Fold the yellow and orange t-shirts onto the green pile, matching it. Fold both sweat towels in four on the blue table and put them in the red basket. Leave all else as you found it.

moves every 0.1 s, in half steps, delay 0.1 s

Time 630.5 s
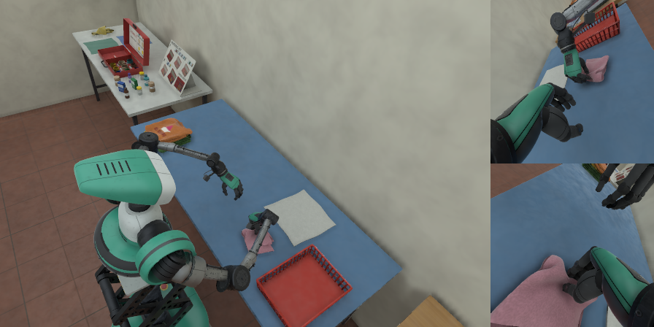C544 R536841478505599490453511588006t516527624i521548625m503547625r487548622l473549610e509792390 L503814511505600497410506544040t515481625i521425625m504426625r487425622l473423609e398761543

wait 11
R500506500
hold
hold
hold
R498504501
hold
hold
hold
R501496498
R501488498502500501500
R501480496
R501474496504500501500
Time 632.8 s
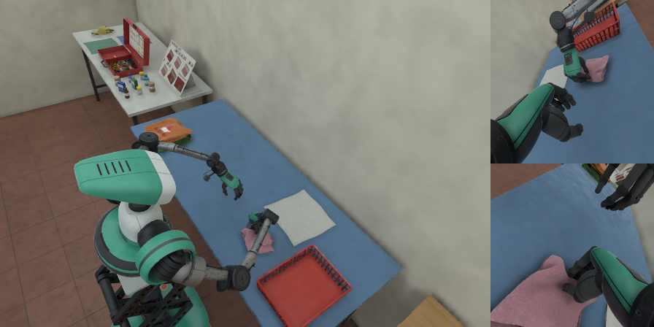C544 R536840478505599491453510588006t516527624i521548625m503547625r487548622l473549610e509791389 L504814511505600497410506544040t515481625i521425625m504426625r487425622l473423609e398761543

R501468496
R501468496
R501470496501500502500
R501472496
R501474496501502502500
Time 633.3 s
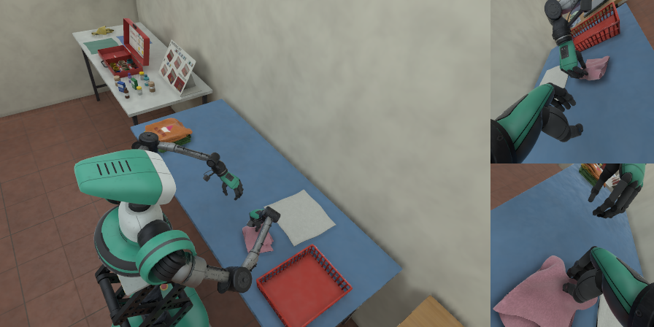C544 R536832477504600493453508588006t516527624i521548625m503547625r487548622l473549610e511790387 L504814511505600497410506544040t515481625i521425625m504426625r487425622l473423609e398761543

R501478496502502501500
R501486496502500501500
hold
hold
hold
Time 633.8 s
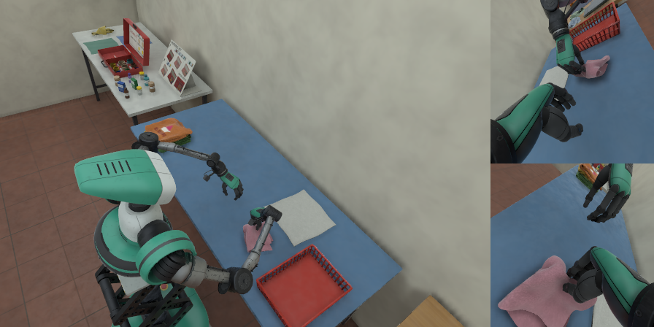C544 R536829477503600494453507588006t516527624i522548625m503547625r487548622l473549610e511789386 L504814511505600497410506544040t515481625i521425625m504426625r487425622l473423609e398761543

R502486494
R504474486502500501500
R507464481504500501500
R509464480503500503500
R509462480503500503500
R508462477
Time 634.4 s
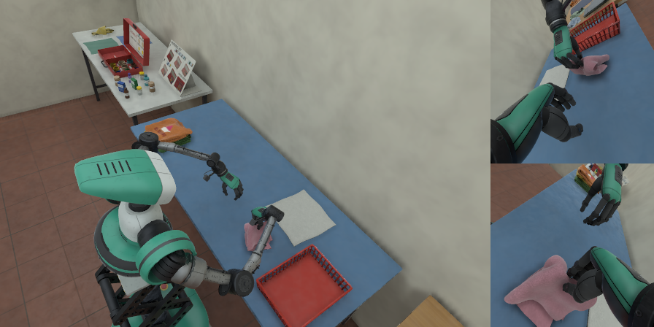C544 R538822473502600496453504588006t516527624i522549625m503547625r487548622l473549610e513788383 L504814511505600497410506544040t515481625i521425625m504426625r487425622l473423609e398761543

R509458475504500501500
R509456473503500503500
R512454472
R510454472501500502500
R512450470503500503500
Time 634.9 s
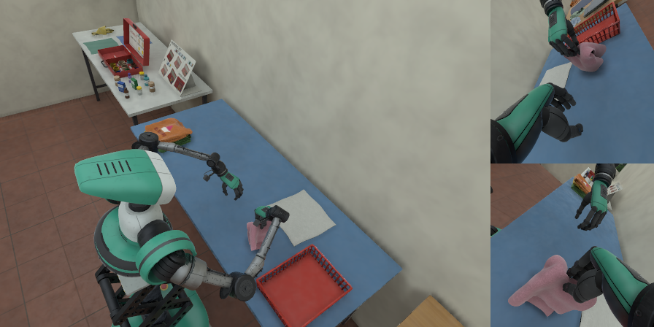C544 R540809466500600499453501588006t516527624i522549625m503547626r487548622l473549610e515785378 L504814511505600497410506544040t515481625i521425625m504426625r487425622l473423609e398761543

R510450470503500503500
R511452468
R511458468504500501500
R513462466
R511468466503500503500
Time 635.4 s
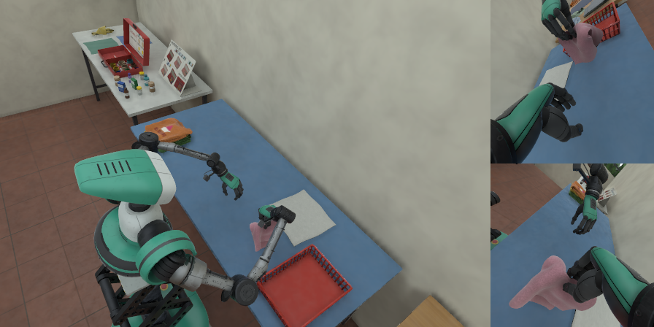C544 R543799459499600503453497588006t516527624i522549625m503547626r487548622l473549610e516781372 L504814511505600497410506544040t515481625i521425625m504426625r487425622l473423609e398761543

R512472464
R512476464501500502500
R512478462501500502500
R510482463503500503500
R510484461
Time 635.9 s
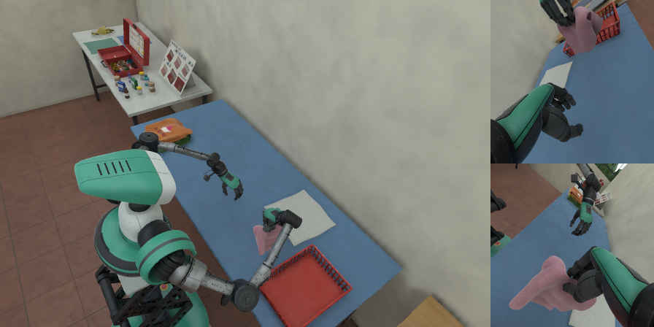C544 R546792450497600505453495588006t516528624i522549625m502547626r487548622l473549610e516779366 L504814511505600497410506544040t515481625i521425625m504426625r487425622l473423609e398761543

R509488465
R508492477
hold
hold
hold
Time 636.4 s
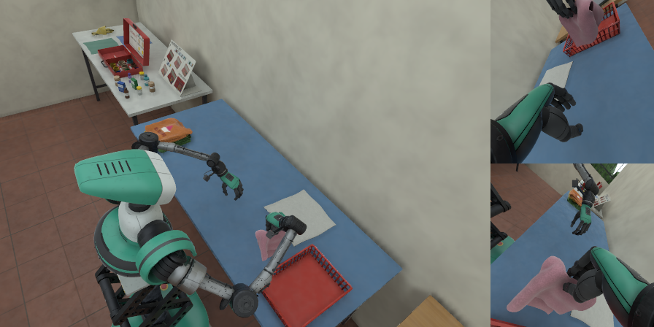C544 R547790444497600505453494588006t516528624i522549625m502547626r487548622l473549610e516778364 L504814511505600497410506544040t515481625i521425625m504426625r487425622l473423609e398761543

hold
R500498500502500501500
hold
hold
hold
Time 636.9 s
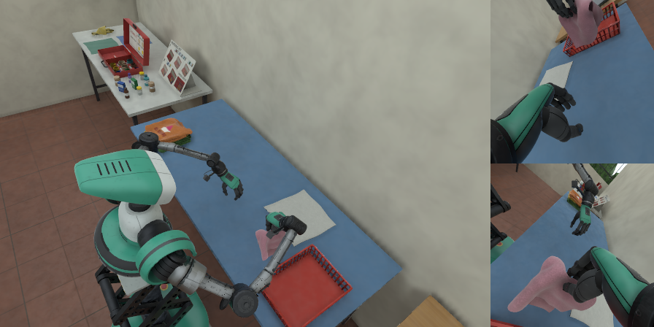C544 R548790444497600506453493588006t516528624i522549625m502547626r487548622l473549610e516779364 L504814511505600497410506544040t515481625i521425625m504426625r487425622l473423609e398761543

hold
hold
hold
hold
hold
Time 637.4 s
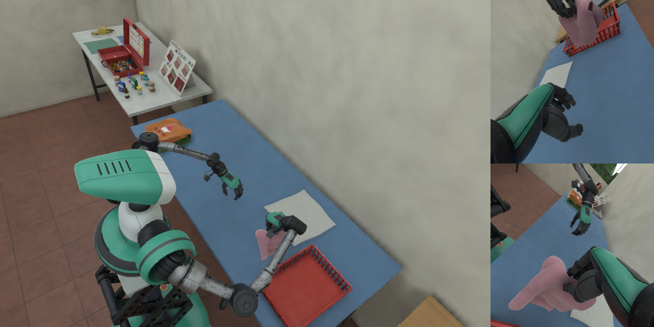C544 R548790444497600506453493588006t516528624i522549625m502547626r487548622l473549610e516779364 L504814511505600497410506544040t515481625i521425625m504426625r487425622l473423609e398761543

hold
hold
hold
R504494486
R509490473502500501500
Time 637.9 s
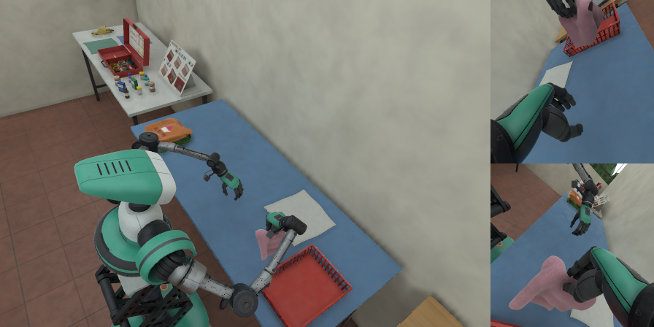C544 R548790443497600506453493588006t516528624i522549625m502547626r487548622l473549610e516778363 L504814511505600497410506544040t515481625i521425625m504426625r487425622l473423609e398761543

R513488466
R513490466501500502500
R514488469
R514490469
R513490468502498501500
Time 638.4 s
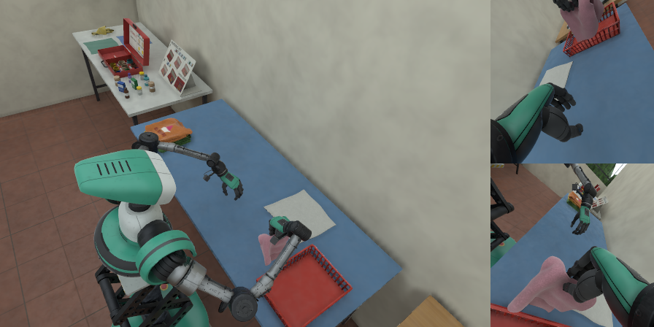C544 R551787435496600507453491588006t516528624i522549625m502547626r487548622l473549610e515777359 L504814511505600497410506544040t515481625i521425625m504426625r487425622l473423609e398761543

R514492464
R516492465502498501500
R516494465501500502500e497488481
R516496463501500502500
R516498463m503488493
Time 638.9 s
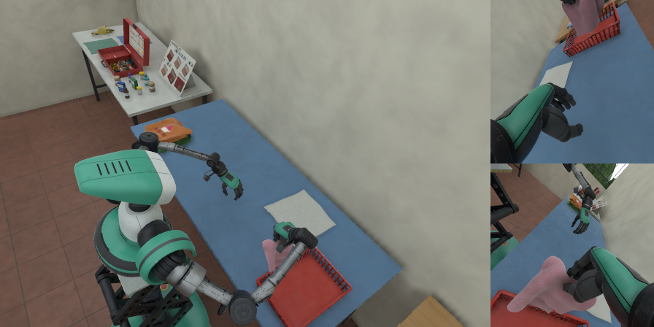C544 R555786427495599509452490587005t516528624i522549625m502547626r487548622l473549610e514774354 L504814511505600497410506544040t515481625i521425625m504426625r487425622l473423609e398761543

R517500461502498501500
R518500461
R519500460500498500500
R519500458500498500500
R519502458
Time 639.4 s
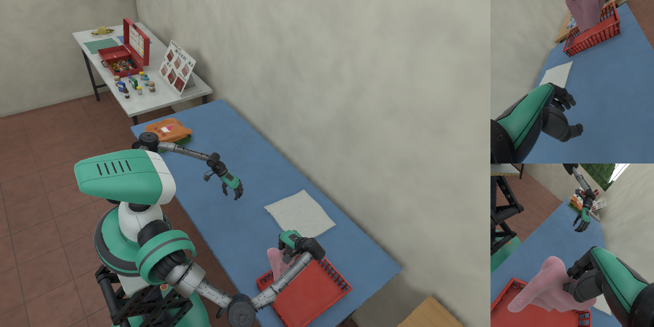C544 R560786416494599510451488586006t516528624i522549625m503548626r487548622l473549610e514773351 L504814511505600497410506544040t515481625i521425625m504426625r487425622l473423609e398761543

R519502458499498502500e500482484
R521502458e499474479
R522502456500498500500
R522502456502498501500
R522506456502498501500
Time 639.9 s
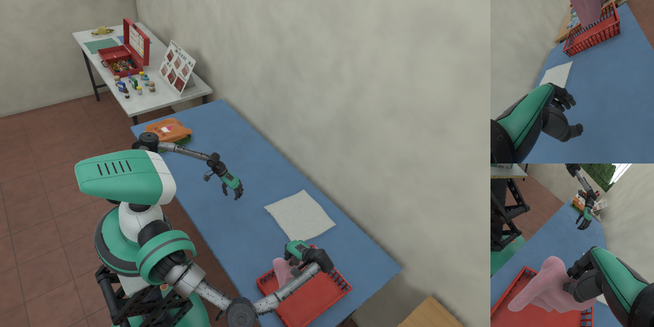C544 R565787405493599511450487586006t516528624i522549625m503548626r487548622l473549610e514768347 L504814511505600497410506544040t515481625i521425625m504426625r487425622l473423609e398761543

R524508457500498500500
R526512455498496499500e504482499
R527516453e505478497
R527520451500498500500
R526526455500498500500
